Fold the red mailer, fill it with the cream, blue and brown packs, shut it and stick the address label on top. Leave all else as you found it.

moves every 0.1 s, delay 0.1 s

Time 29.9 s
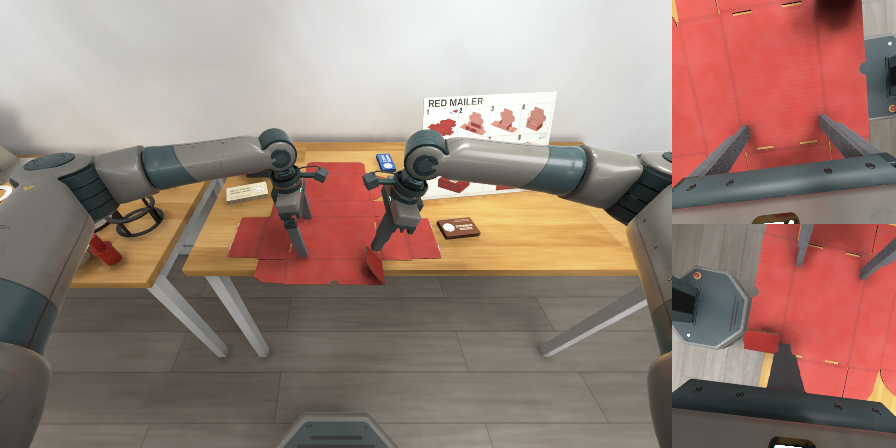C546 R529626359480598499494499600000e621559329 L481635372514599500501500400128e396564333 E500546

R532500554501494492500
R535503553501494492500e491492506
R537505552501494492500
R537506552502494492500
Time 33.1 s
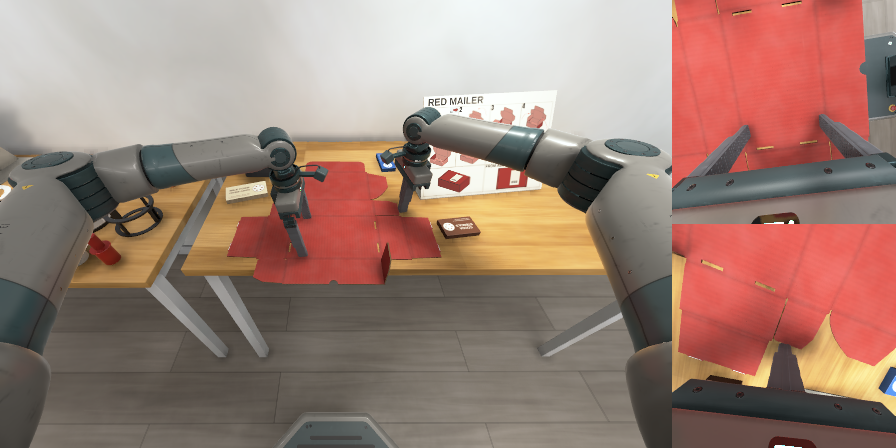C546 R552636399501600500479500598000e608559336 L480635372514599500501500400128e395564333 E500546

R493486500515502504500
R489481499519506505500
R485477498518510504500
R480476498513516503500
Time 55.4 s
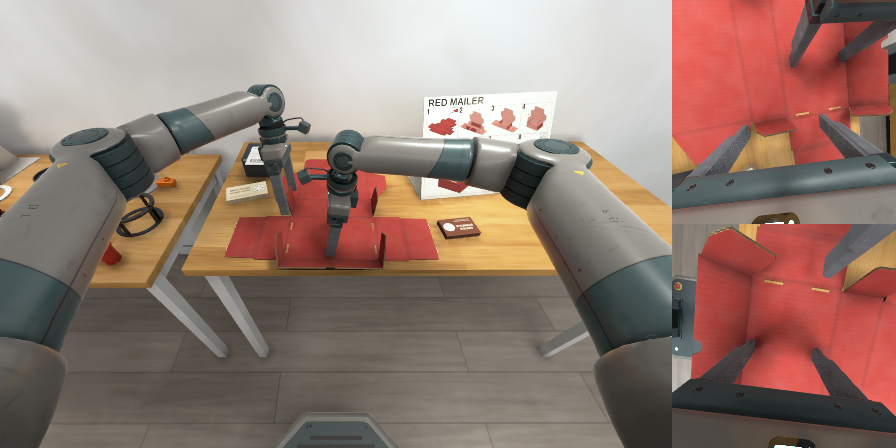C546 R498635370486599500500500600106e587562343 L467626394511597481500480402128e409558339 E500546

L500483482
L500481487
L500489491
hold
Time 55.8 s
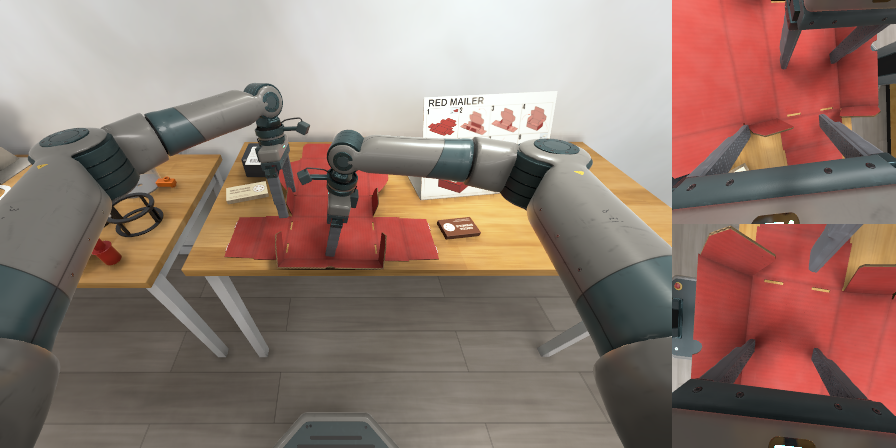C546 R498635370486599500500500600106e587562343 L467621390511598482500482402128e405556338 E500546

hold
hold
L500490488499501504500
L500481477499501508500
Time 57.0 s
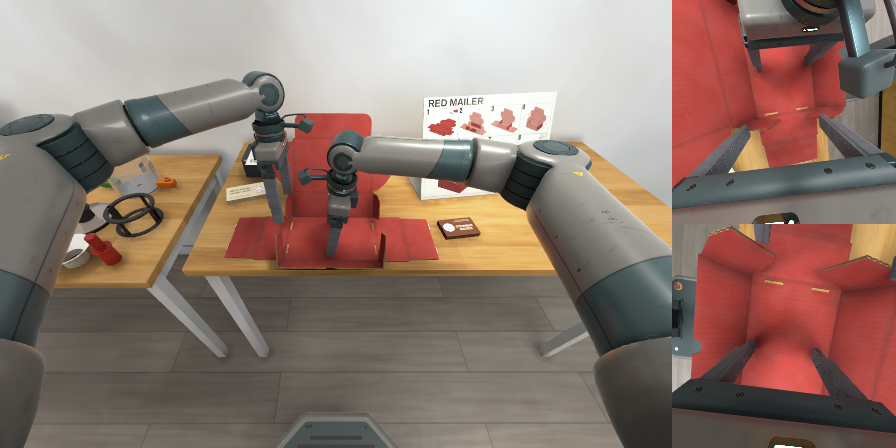C546 R498635370486599500500500600106e587563343 L467613378504598482500482402128e399551335 E500546

L500500485
L500500472
L500503462
L500507461
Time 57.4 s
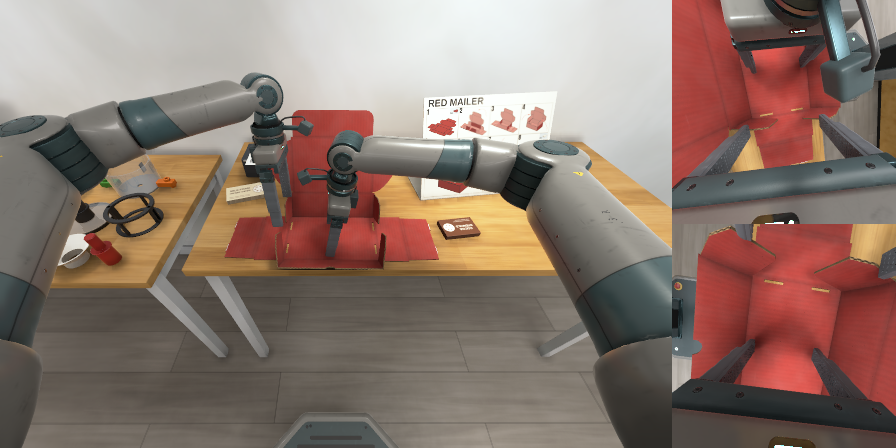C546 R498635370486599500500500600106e587563343 L467613371504598483500483402128e396551334 E500546

L500509467499501500500
L500511475502501500500
L500512485507500500500
L499512493512500500500e485501492
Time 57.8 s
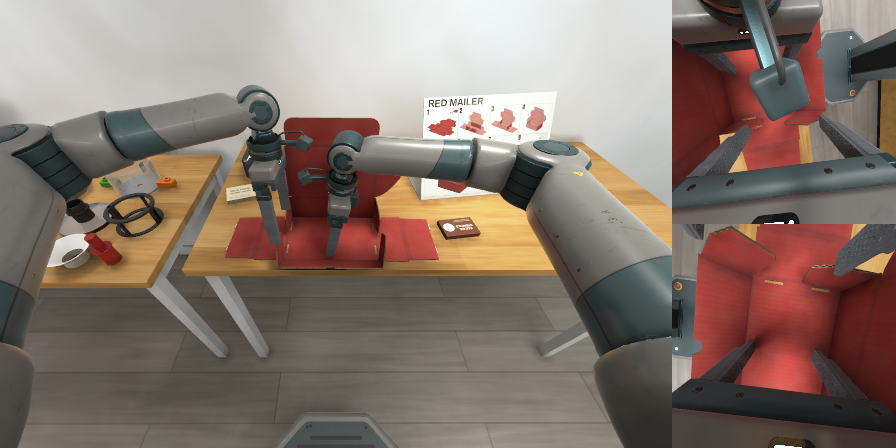C546 R498635370486599500500500600106e587563343 L468616362504599486500486401128e391553331 E500546

L500507505512500500500e491498495
L500501516510500500500
L501499525507500500500
L501502528
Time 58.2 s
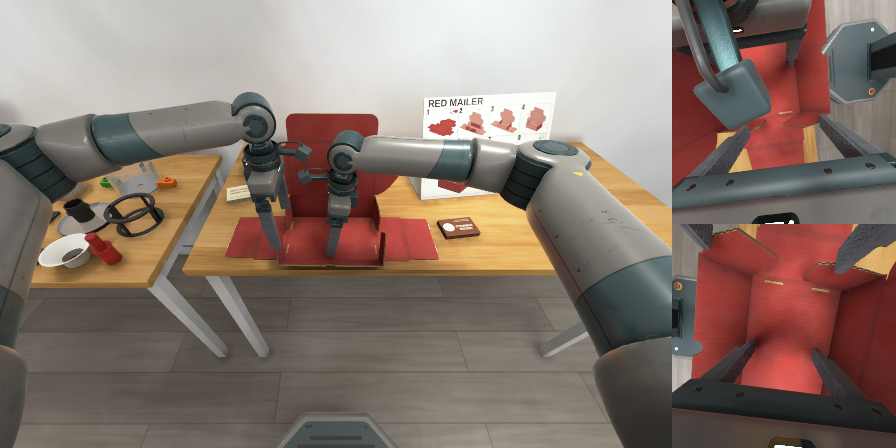C546 R498635370486599500500500600106e587563343 L467616365503600498500498400128e389551331 E500546

L500505524
L500509517500500500480
L500513509
L500514505498500500469
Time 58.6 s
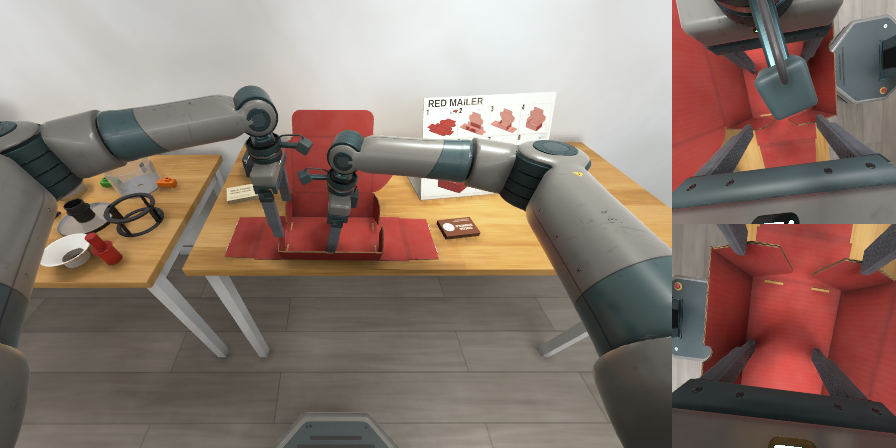C546 R498635370486599500500500600106e587563344 L468615372504600502500502400108e390551332 E500546

L500516502
L500515501498500500481
L500518501
L500516501497500500487
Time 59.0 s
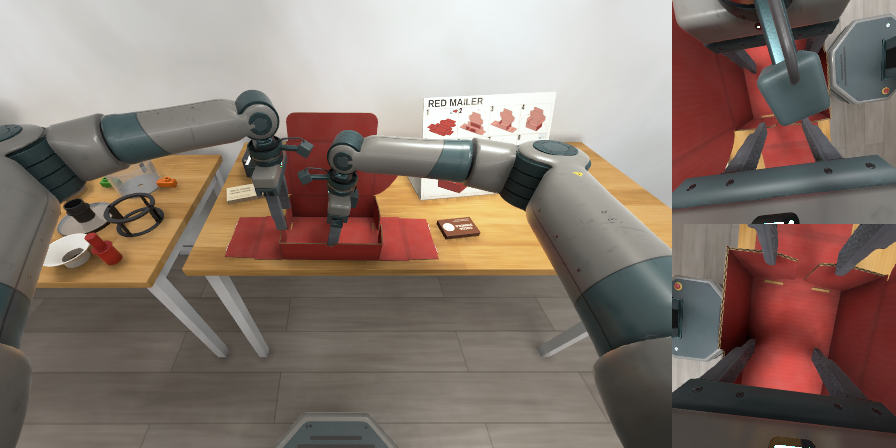C546 R498635370486599500500500600106e587563344 L468617372504600502500502400065e390552332 E500546

L500519501
L500517502
L500518502
hold
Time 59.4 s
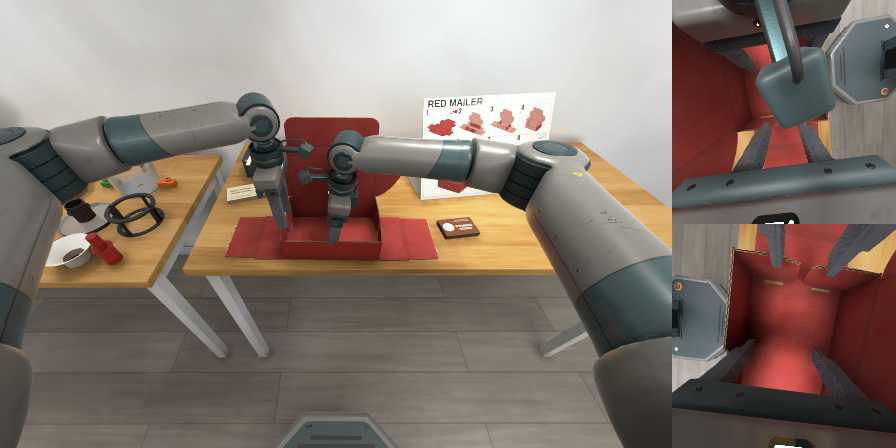C546 R498635371486599500500500600106e587563344 L468618372504600502500502400049e391553332 E500546

hold
R500500498
R500478497
R500456497e504471501
R501436498
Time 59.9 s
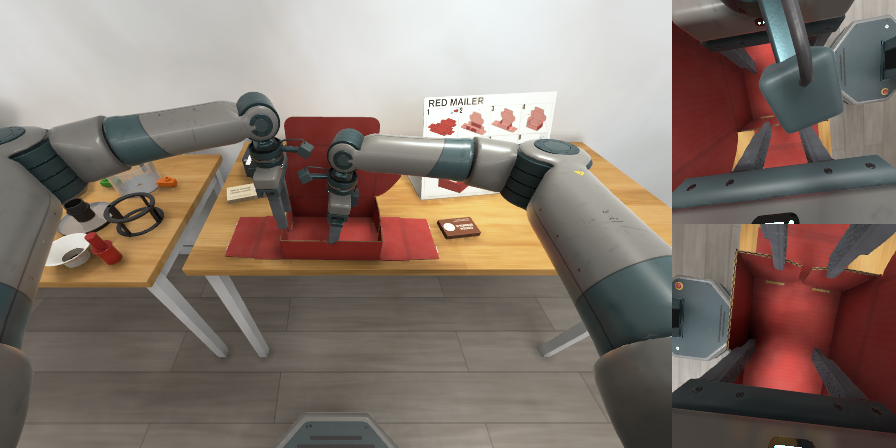C546 R498630369486599500500500600105e588560343 L468618371504600501500501400049e391553331 E500546

R510434498
R522442498 L499517501498500501507
R540461500 L500517500
R554479500499499499491
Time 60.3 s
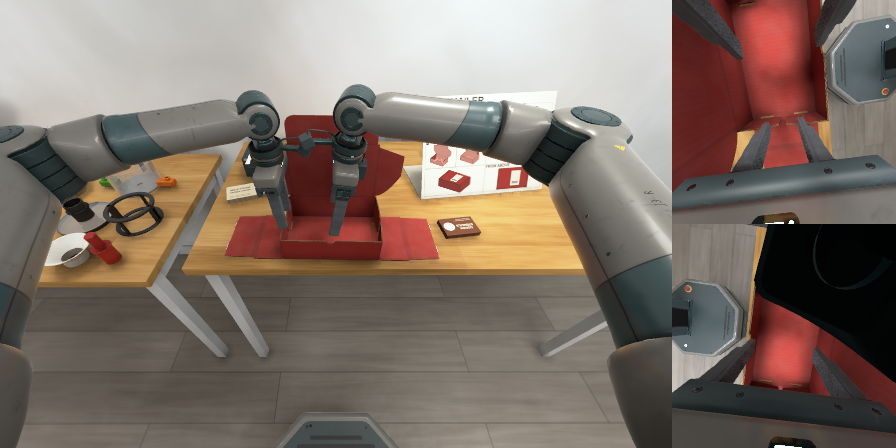C546 R504610369486599501500499600106e594548342 L468617372504600502500502400053e391553332 E500546

R564493500499498498500 L500518499
R567499500498496497491e549498479
R568501500498496496500e546497478
R568501500498495496491e545497476
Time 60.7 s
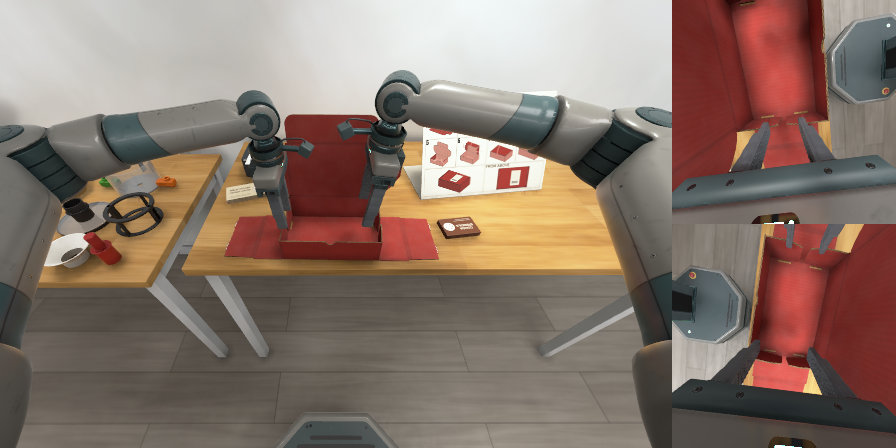C546 R525608369488599500496500600087e610548335 L468618371503600502500502400053e390553331 E500546

R568501500498495495500
R568502500498495495491
R566505501498495495500
R565511502498495495491
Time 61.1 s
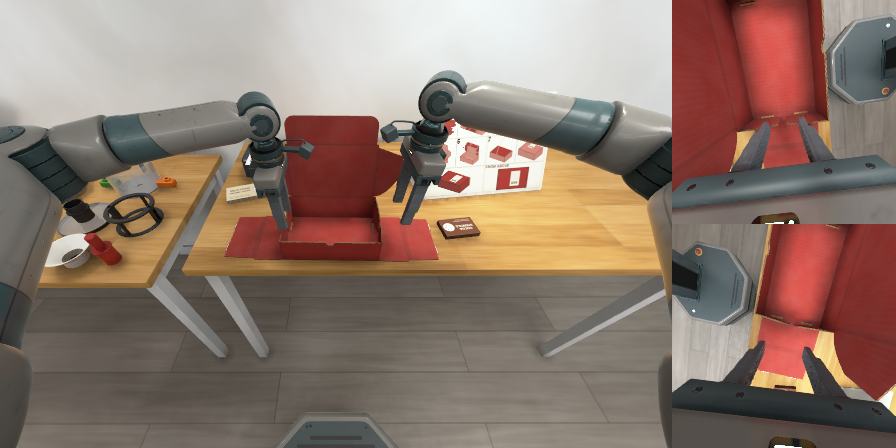C546 R547609369493600497491502600069e624548327 L468618371503600502500502400053e390553331 E500546

R559524505498495495500
R553536507498495495500e520514484
R547546508498495495500e515517488
R542547509498495495500
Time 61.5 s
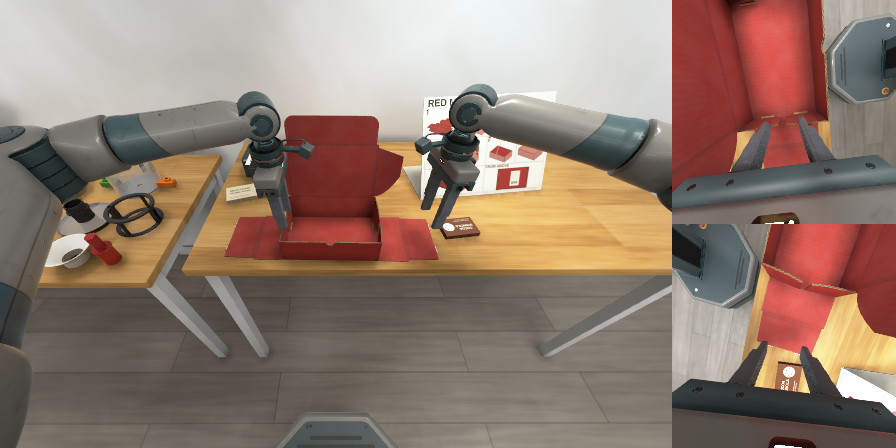C546 R566619371498600495485505599060e632552321 L468618371503600502500502400053e390553331 E500546

R529535507
hold
hold
hold
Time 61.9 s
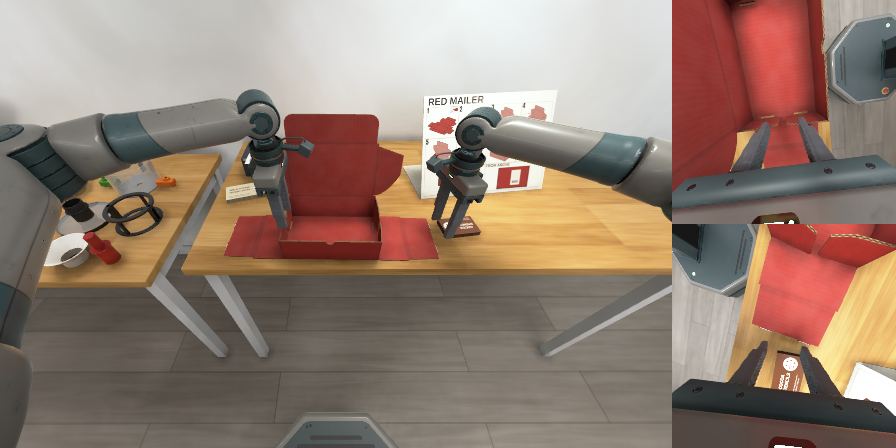C546 R573627373501600493482507598060e634555319 L468617371503600502500502400053e390552331 E500546

hold
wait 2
R498501501
R498501502
R498501502
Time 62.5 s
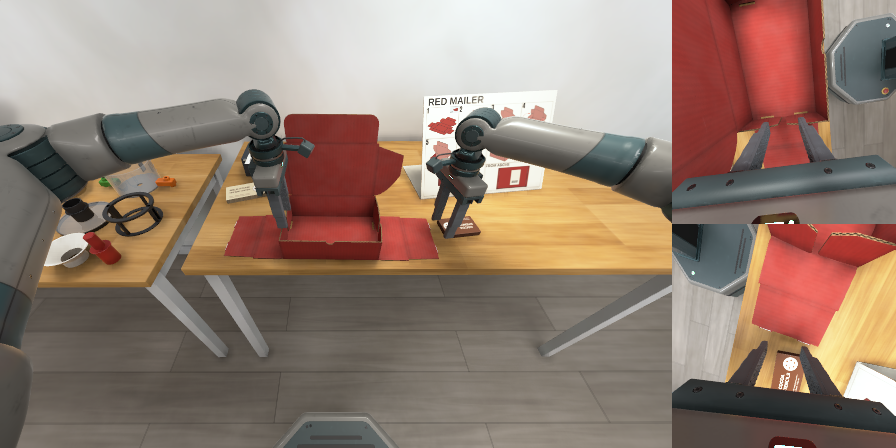C546 R573627373501600494482506598060e634555319 L468617371503600502500502400053e390552331 E500546

hold
hold
R499511499502500500500
R500520498503500500500
R505521498
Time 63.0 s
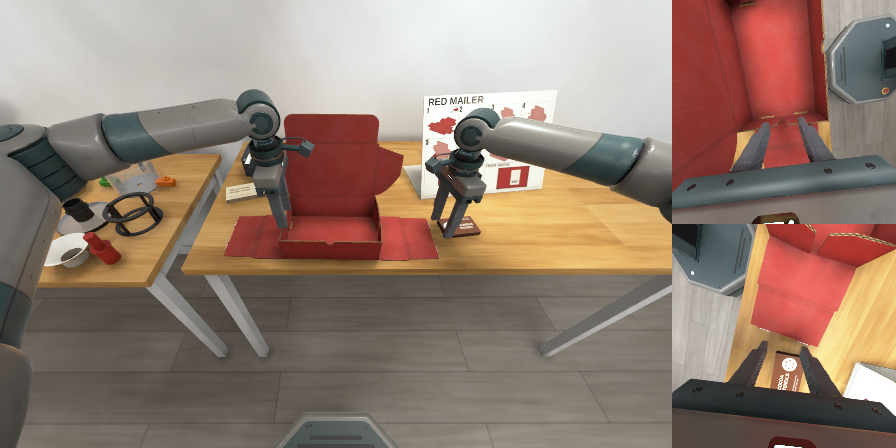C546 R573628373501600495482505598060e634556319 L468617371503600502500502400053e390552331 E500546

R510514499
R508510500499500500500
R502509500497501500500
R493507500
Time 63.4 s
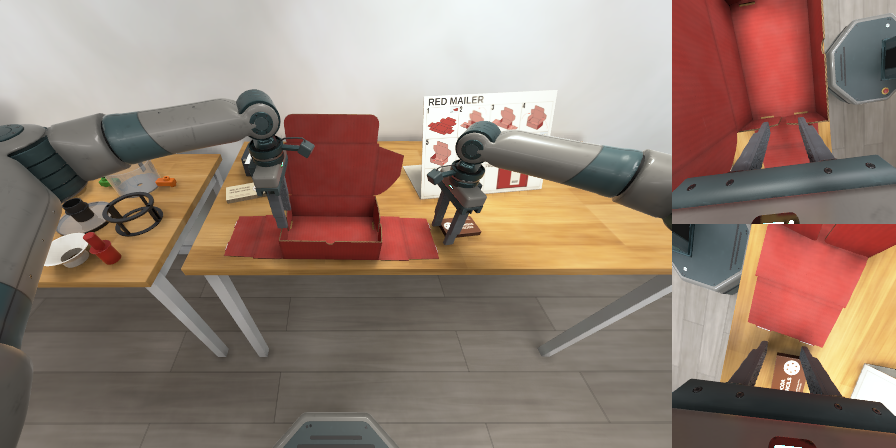C546 R575634372501600496482504598060e636559318 L468617372503600502500502400053e390552331 E500546

R488503501498500500500
R489500501
R492500501
R493498501
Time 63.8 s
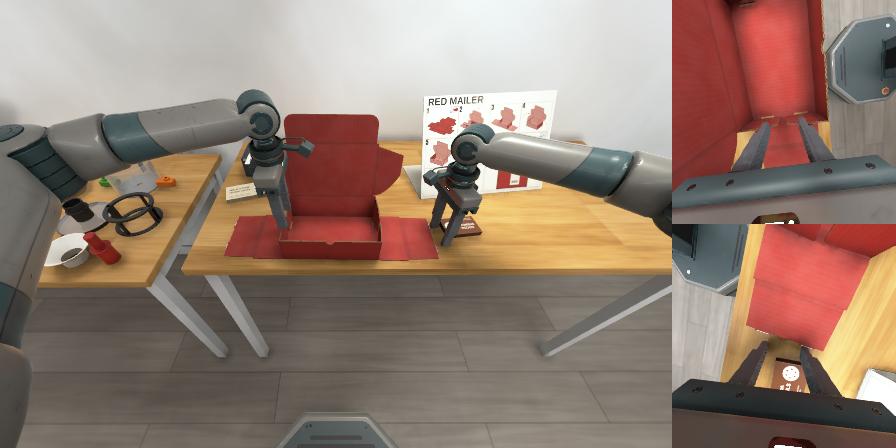C546 R573635373501600494483507598060e634559319 L468617372503600502500502400053e390552332 E500546

R494497501
R494495500503499501500
R493493500508500502500
R492490500512501503500
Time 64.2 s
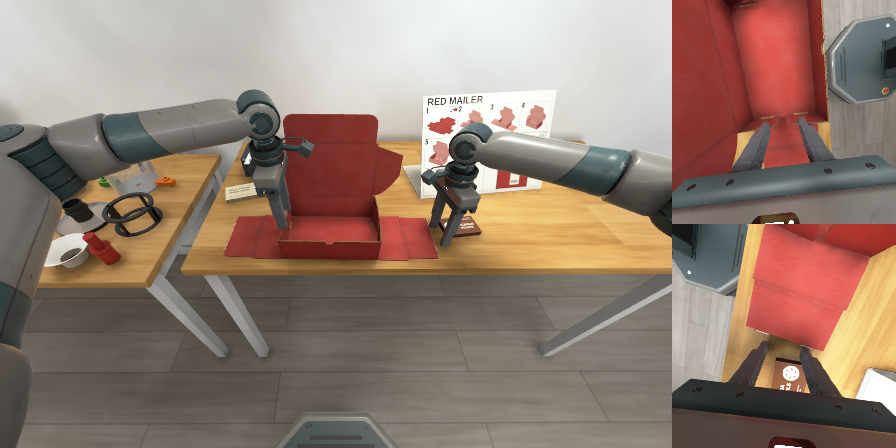C546 R573634372502600495484505599060e634558319 L468617371503600502500502400053e390552331 E500546

R490488500514502504500e517494484
R486486500514505506500 Le502505501
R483485500514508507500
R479484499513511510500
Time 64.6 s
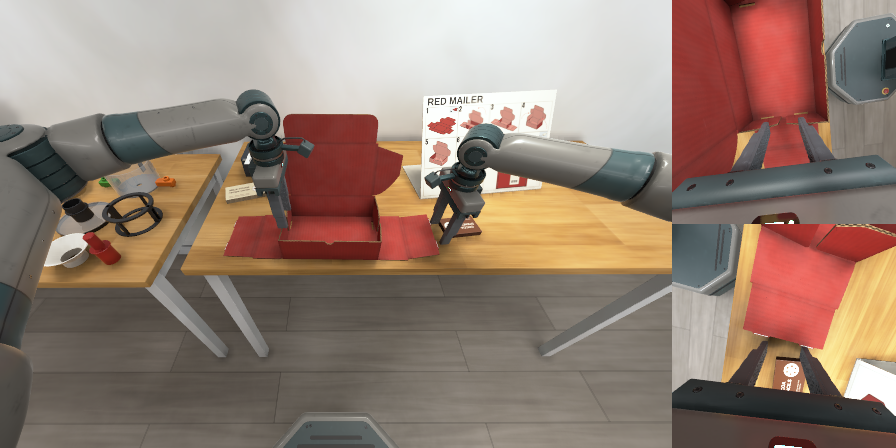C546 R572631372499599510490490599060e639557314 L468617372503600502500502400053e390552331 E500546

R478484499513513511500
R480486499512515512500
R480490498512515511500
R485494498508511508500
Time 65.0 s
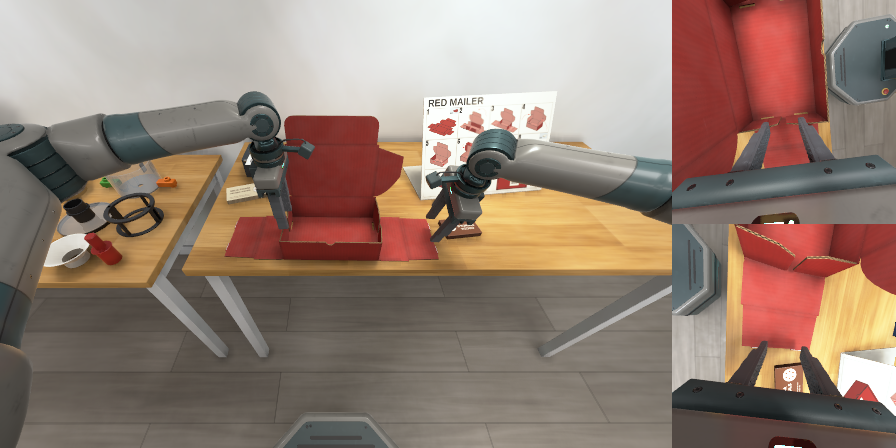C546 R565626372490596526507474596060e644558309 L468618372504600502500502400053e390552331 E500546

hold
R496499500
hold
hold
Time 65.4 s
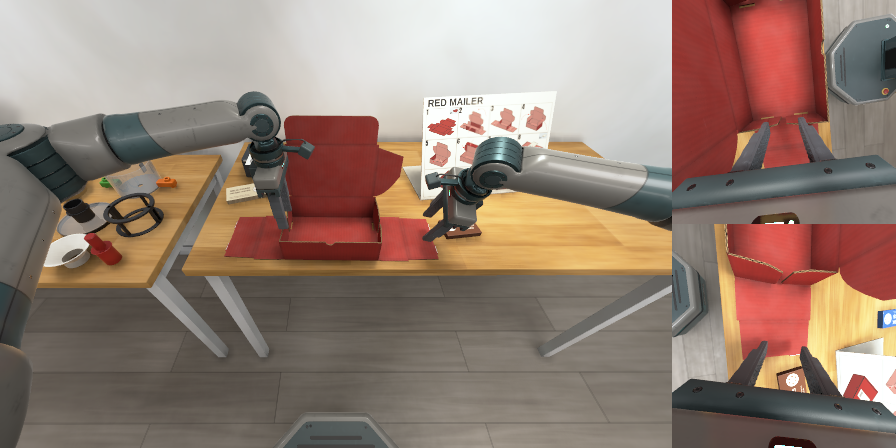C546 R562625371487594532516470594060e644559308 L468618372504600502500502400053e390552332 E500546

hold
R506502501495496498500
R513503501490491495500
R518504501486488493500
R519504501484487492500
